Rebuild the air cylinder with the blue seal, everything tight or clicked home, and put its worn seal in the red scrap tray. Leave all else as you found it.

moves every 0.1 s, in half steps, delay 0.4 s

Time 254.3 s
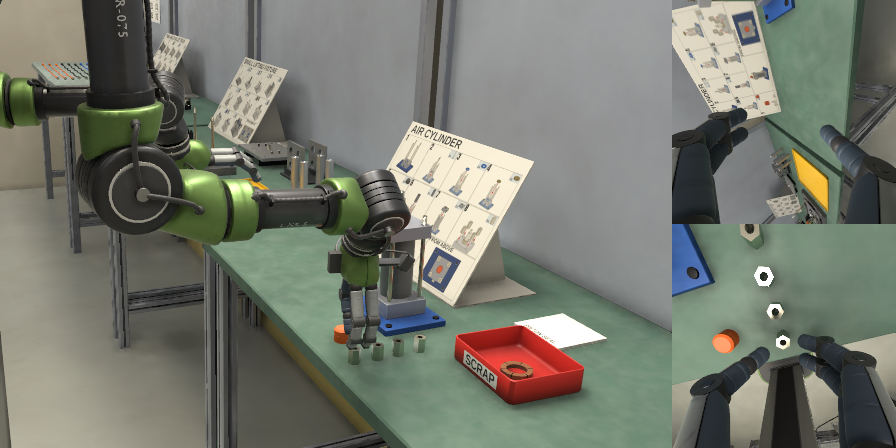C518 R512634525500600500527500404031t500475646i512523647m488523646e443562467 L457600598567556548435576501080t500549645i512452647m488452647e346549559

R501516502500496500500
R500530504498490501500
R500540504498486501500
R500538504500486500500
R501526502
hold
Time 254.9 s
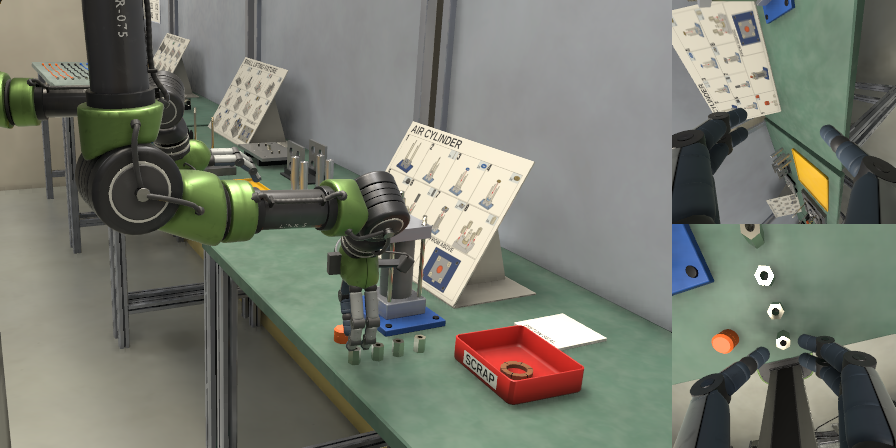C518 R512635525500600500528500404031t500475646i512524647m488523646e443562467 L457600598567556548436576501080t500549645i512452647m488452647e346549559

hold
hold
hold
hold
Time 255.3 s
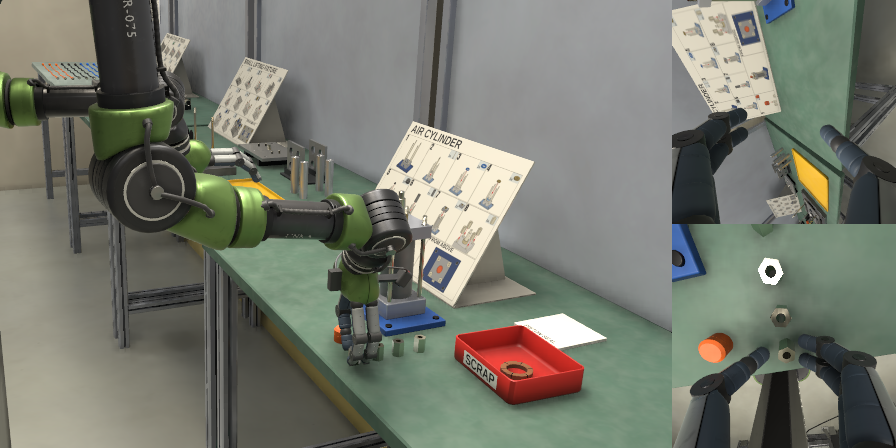C518 R512641526499600500535500406031t500475646i512524647m488523646e446562468 L458600598567557548435576501080t500549645i512452647m488452647e346549559

hold
R498498501499500498500t500505500i500495500m500495500
hold
Rt500505500i500495500m500495500
R497500499t500505500i500495500m500495500
Rt500505500i500495500m500495500
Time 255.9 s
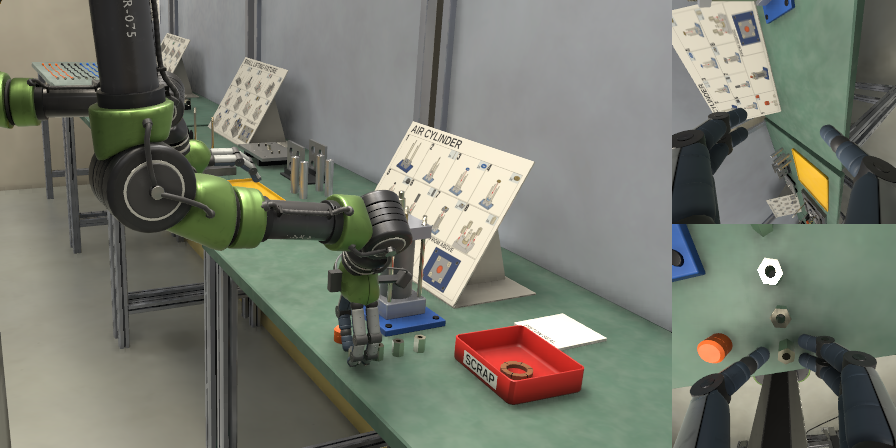C518 R512641526500600500535500406031t500475646i512523647m488523647e447562468 L457600598567556548436576501080t500549645i512452647m488452647e346549559

Rt500505500i500495500m500495500
Rt500505500i500495500m500495500
Rt500505500i500495500m500495500
Rt500504499i500497499m500498499
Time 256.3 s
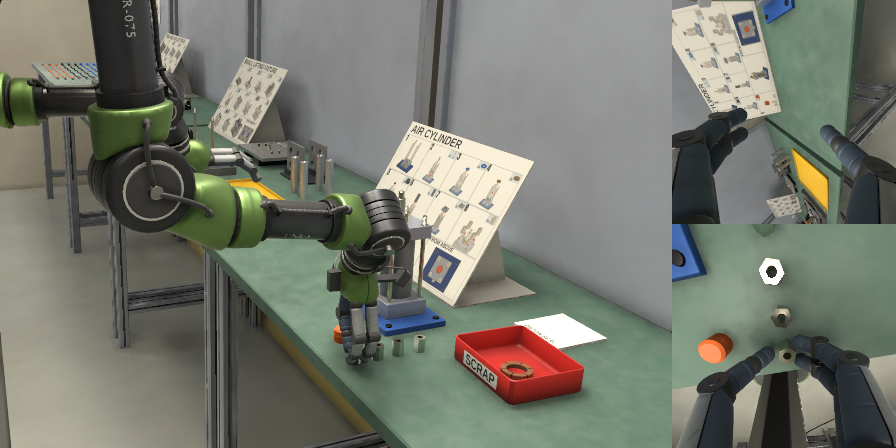C518 R512641526500600500535500406018t500482646i512517647m488517647e446562468 L457600598567556548436576501080t500549645i512452647m488452647e346549559

Rt500509495i500493496m500494497
Rt500515492i500488494m500489495
Rt500515492i500487494m500489495
Ri500486495m500489496
